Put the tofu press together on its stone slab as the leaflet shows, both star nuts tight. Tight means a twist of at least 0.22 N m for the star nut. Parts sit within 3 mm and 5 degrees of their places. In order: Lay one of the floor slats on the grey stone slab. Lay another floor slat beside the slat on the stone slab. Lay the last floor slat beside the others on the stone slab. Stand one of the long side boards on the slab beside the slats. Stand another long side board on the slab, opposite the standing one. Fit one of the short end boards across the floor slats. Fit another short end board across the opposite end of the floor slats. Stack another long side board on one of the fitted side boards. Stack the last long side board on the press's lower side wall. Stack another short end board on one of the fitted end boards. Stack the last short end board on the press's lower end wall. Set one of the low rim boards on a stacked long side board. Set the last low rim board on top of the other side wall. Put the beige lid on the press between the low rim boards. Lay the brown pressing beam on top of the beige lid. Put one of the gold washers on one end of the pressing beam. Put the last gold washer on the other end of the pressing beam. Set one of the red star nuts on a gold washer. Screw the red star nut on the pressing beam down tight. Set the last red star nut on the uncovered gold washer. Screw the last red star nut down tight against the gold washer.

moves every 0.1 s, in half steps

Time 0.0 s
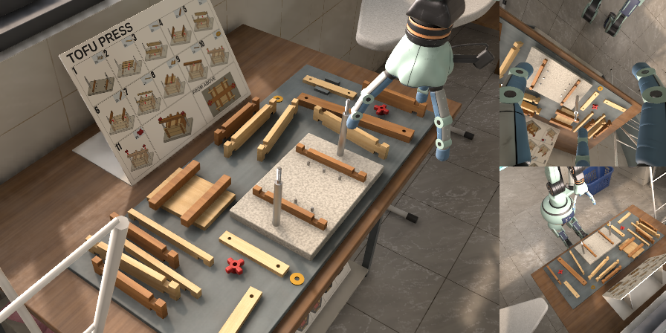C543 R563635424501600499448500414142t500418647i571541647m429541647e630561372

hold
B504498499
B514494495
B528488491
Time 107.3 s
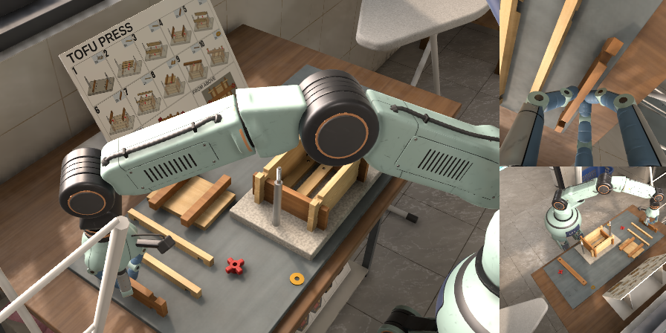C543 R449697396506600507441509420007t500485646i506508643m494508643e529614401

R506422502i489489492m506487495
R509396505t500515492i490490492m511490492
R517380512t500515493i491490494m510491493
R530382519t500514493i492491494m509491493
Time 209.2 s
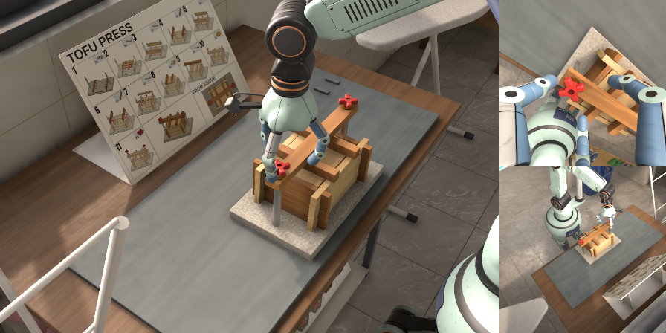C543 R518664436501600499549500587080t500451647i541524646m458524646e593563416

R486502527500484500500
R470502538500470500500
R474502544500462500500
R490502547500460500500t500502500
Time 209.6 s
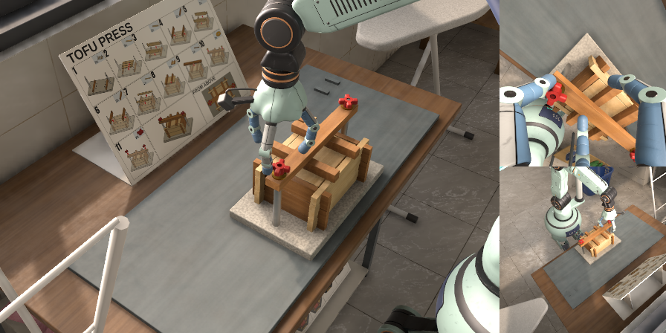C543 R514665444501600499531501595082t500450647i542524646m458524646e588565419

R508500537502462501500
R521500524502464501500t500504499
R526500505500462500500
R524500485501462498500t500503500
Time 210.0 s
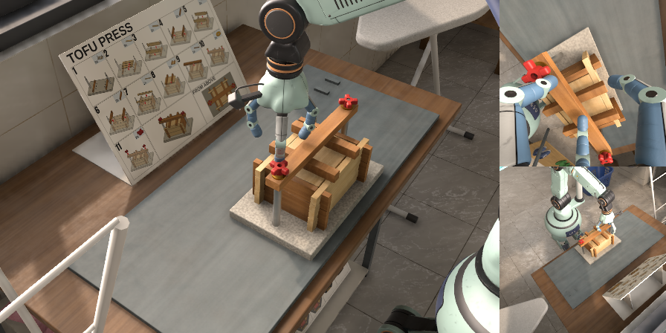C543 R517665449501600499503501600079t500454646i542524646m458524646e589565419

R511500468500462500500
R498500457500462500500
R479500457500462500500t500497500
R461500461500462500500t500495500
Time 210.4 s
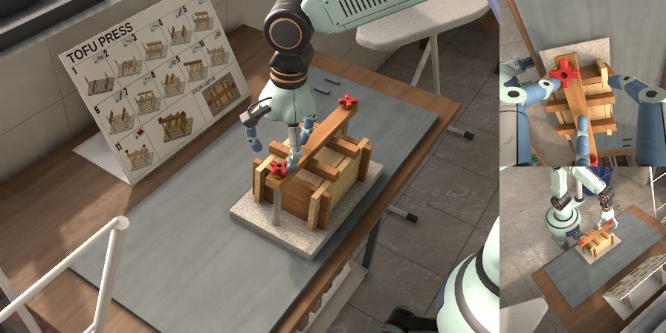C543 R517664441501600499474501596077t500456646i542524646m458524646e590564417

R448502473500464500500
R443502489500462500500t500495501
R449502508499462502500
R459502522499464502500
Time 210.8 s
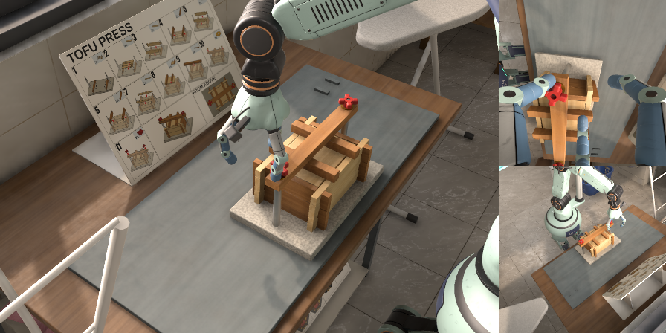C543 R505665438501600500447501585083t500448647i542524646m458524646e582567419

R477502530500464500500t500502500
R493502533500462500500t500504500
R513502524500462500500t500505500
R530500510499462502500t500504499
